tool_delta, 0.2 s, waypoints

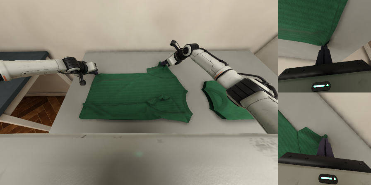R 188 499 584, -32 79 53, 74 -14 65, 3. L -326 512 494, -2 81 59, -95 17 -26, 2. Base. Head 0 58. Camera 1351, 0 85 53, 100 0 0

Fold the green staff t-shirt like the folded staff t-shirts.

R500493483501497489497 L500500491498503484498
